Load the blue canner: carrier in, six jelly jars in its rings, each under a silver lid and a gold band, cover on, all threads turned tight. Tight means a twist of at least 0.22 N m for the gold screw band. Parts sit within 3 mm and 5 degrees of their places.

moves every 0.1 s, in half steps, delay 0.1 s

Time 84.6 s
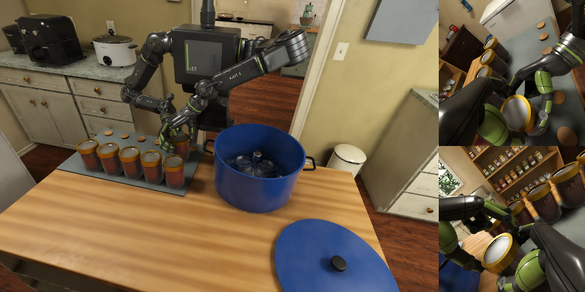C537 R467630421574531441438500422062t515509624i524585625m505585625r490543556l478542551e390623518 L468621422500600500599500517064t516493624i525414625m506415625r490457556l478459551e559536423

hold
hold
R502498500500492500500 L500504502500518498500e504526494
R500498498500486500500 L500504502500538498500t500466495m500515497e513546491
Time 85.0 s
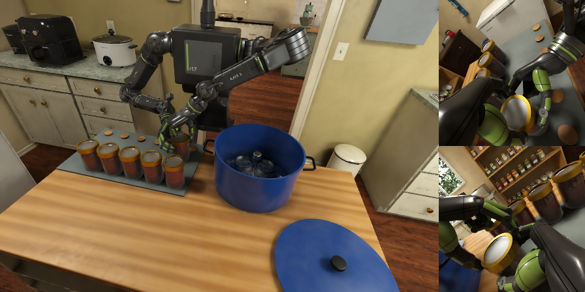C537 R467630421575531442439500421062t515509624i524585625m505585625r490543556l478542551e389622517 L468621422500600500599501513064t516493624i525414625m506415625r489457556l478459551e558534424

R498498498500482500500t502531495i499484499m500483497 L500506504502550498500e519578487
R500498498500480500500 L500506504502558498500e517598487
R502498496500480500500 L502506504502562498500t500464494
R502498496498476500500 L502506504502572500500
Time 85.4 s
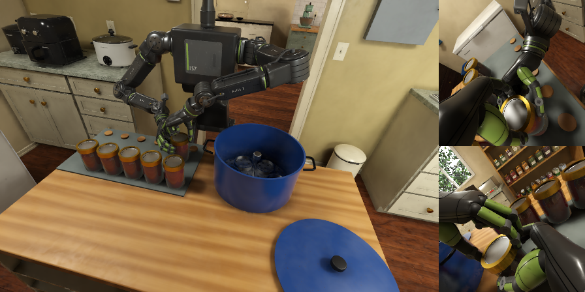C537 R467630421582531453450500413062t514509624i523585625m505585625r490543556l478542551e383617515 L468621422500600499597500476064t516494624i524415625m505415625r489457556l478459551e562549422

R502498496498470500500 L502504504502584498500t501462493i498517498m501516497
R500498496500468500500 L500504504502590498500
R500498494500468500500t502532494 L500504504502592498500i498516499
R500498494500468500500 L500504502502592498500t500464494m501515498e413516494
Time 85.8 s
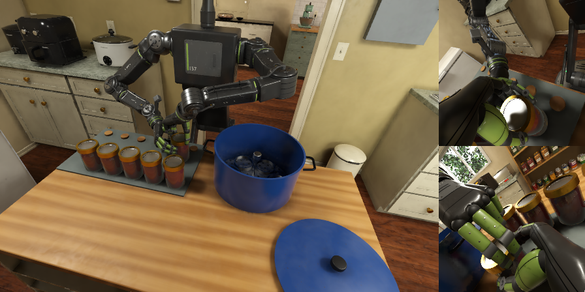C537 R467630421590531471469500405062t514508624i523585626m505585625r490543556l478542551e376610510 L468621422500600500566500425064t515494624i525415625m506415625r489457556l478459551e555561420

R502498494500468500500 L500502502500592500500
R502498496500468500500 L500502504500592500500e408502502
R504498496500468500500 L500502504500590498500e406490506
R504498496500474500500 L500502502500576498500
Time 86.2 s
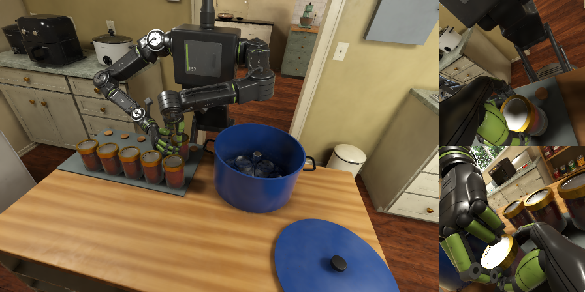C537 R466630420595531492492500400062t514508624i523584626m505585625r490543556l478542551e370600500 L468621422499600501505501400064t515494624i525414625m506415625r489457556l478459551e538563419

R504498498500480500500 L500502502500556500500e449490509
L502500502500532500500
Lt501463494i497517499m500517497
Rt503532495i499486499
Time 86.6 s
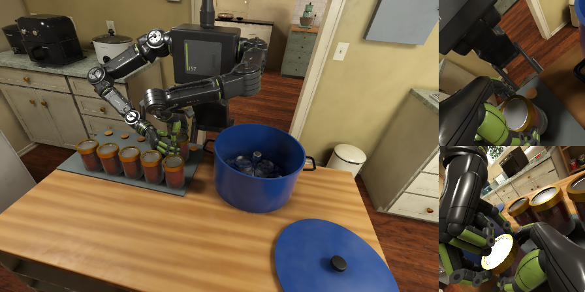C537 R466630420595530503503500400062t514508624i523584626m506585625r490543556l478542551e369594494 L468621422500600501471501404064t515493624i525414625m506414625r489457556l478459551e526560420

hold
R502498502498498500500 L498502504498504500500t501462492i498519498m500518496
R502498498498486500500 L498502502500536500500
R502498494500476500500 L500502500500570500500
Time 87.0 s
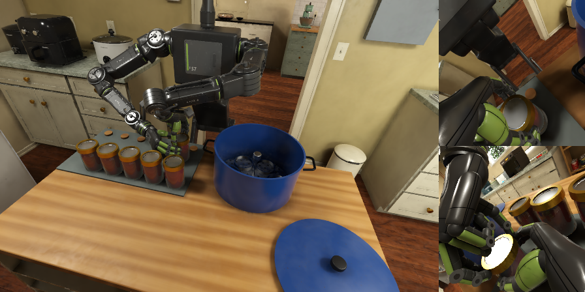C537 R467630420595530505505500400062t514508624i523585626m506585625r490543556l478542551e369594494 L468621422500600500467500406064t516493624i525414625m506414625r489457556l478459551e526560421

R500498494500474500500 L500502500500576500500
R500498496500478502500 L500500502500564500500t500464493e465508510
R502498498500486502500 L502500502500538500500t499465494i497519499m501518497
L506500502500516500500t494466494i498518498m502516497
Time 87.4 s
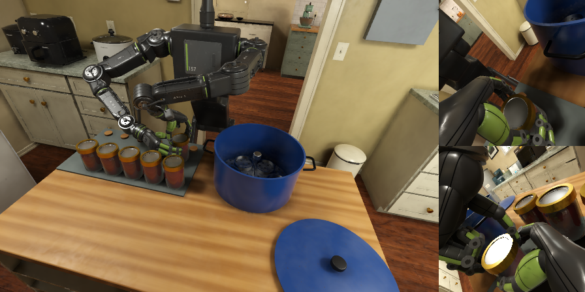C537 R466630419593531520521500402062t515508625i523585626m505584625r490543556l478542551e370589486 L467622422500600501427500431063t522492624i524413625m505415625r489457556l478459551e518561423

Lt490467494i499518499m502515498
Rt500533494i500485499
R502498504t500527496i500488499m500487498 Lt488467494i500517499m502514498
Rt500510500i500495500m500495500
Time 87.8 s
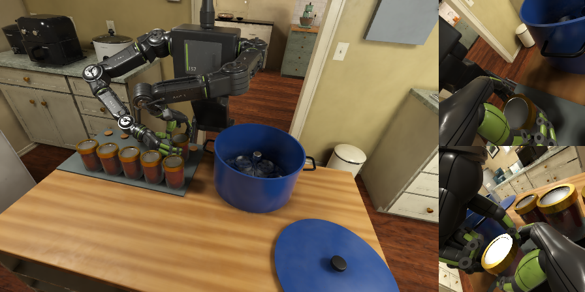C537 R466630419593531520521500402062t516508625i523585626m505584625r490543556l478542551e370589485 L468622422500600501426500433064t522493624i523413625m504415625r489457556l478459551e517561423

R502496502t500499500i500501500m500501500
R504494502t500497500i500503500m500503500 Lt488467494m503515497
R502496502500498500500t500496500i500505500m500505500 L502498502t493468494i499517499m502516497
R492496505500512500500t500486499i500515500m500515500r500499502l500500502 L504480502t500467495m501518497
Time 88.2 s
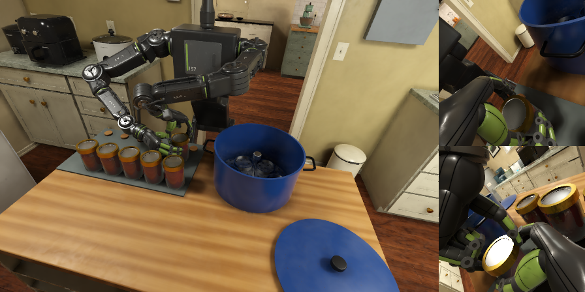C537 R467629420593531521522500402068t515504625i523587626m505586625r490543556l478542551e370589485 L468622422500600501425500433064t508492624i525414625m506413625r489457556l478459551e517561423

R483496509500528500500t500485499i500511500m501513500r500498506l501498505 L506458502t506467495
R477496518500538500500t500491499i500507499r500499504l500499503 L514436499498492500500t509467495
R473498520500544500500t499500500l500498505 L522422497500480500500e526458492
R473500520500546500500t500503501r500498503 L528418494500474500500t508465494i497517498m499519496e534448494
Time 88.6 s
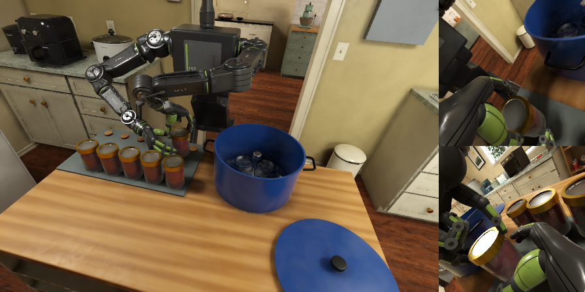C537 R462629421595531501501500400095t515490623i523599625m506600625r490541560l478541555e367592495 L470613421500600500428500431064t509492624i526414626m507413625r489457556l478459551e519558422

R463500518500544500500t500503501i500501500r500498504l501499503 L529412490500464500500t507462493i497518498m499520496e538454493
R441498518500544500500 L537400487500442502500t507461492e560454492
R419496517500542500500r500500502l501500501 L549388479500424502500e582448495
R407498518500536500500l500500501 L564390468500414500500e596452500
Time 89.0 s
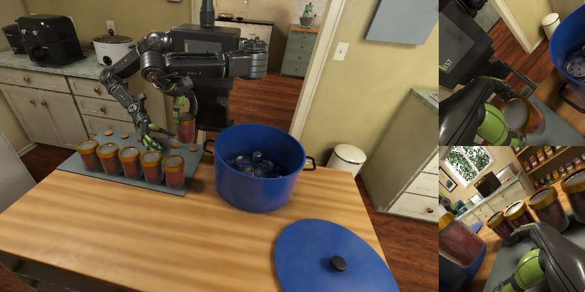C537 R451629423590531470468500405093t515493624i524600625m506600625r490539564l479539559e370602517 L476593418500600500456500410064t513493624i525414626m506414625r489457556l478459551e529547421

R401496517500530500500r500501501 L575400455500410500500t504463493i497518498m500518496e603460505
R397496515500528500500r500501501 L590432434500410500500t504465494m500518497e607476511
R397496515500528498500 L599462417500410500500t504466495i497517499m501517497e605490517
R397496515500530498500 L602484411500410500500t504467495i497516499m501516497e600500521
